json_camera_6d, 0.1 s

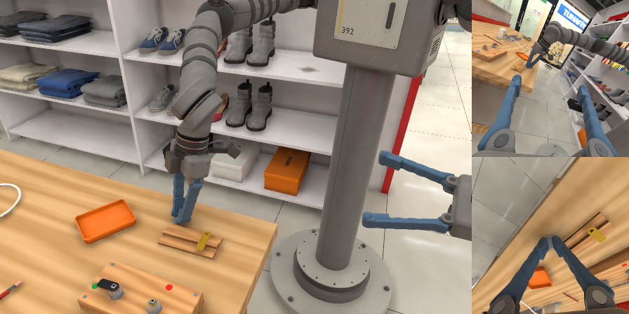R -118 123 763, -19 88 45, 49 47 -73, 9. L 251 54 624, -88 -19 43, 42 -74 53, 124. Camera 538, -1 -83 -55
{"right": {"position": [-0.118, 0.123, 0.763], "rotation": [0.852, -0.083, 0.517, 0.490, 0.475, -0.731], "gripper": 0.009}, "left": {"position": [0.251, 0.054, 0.624], "rotation": [-0.220, -0.643, -0.734, 0.416, -0.742, 0.526], "gripper": 0.124}}

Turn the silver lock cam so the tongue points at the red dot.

{"right": {"position": [-0.117, 0.123, 0.762], "rotation": [0.864, -0.070, 0.498, 0.467, 0.482, -0.741], "gripper": 0.005}, "left": {"position": [0.251, 0.054, 0.624], "rotation": [-0.219, -0.643, -0.734, 0.416, -0.742, 0.526], "gripper": 0.124}}
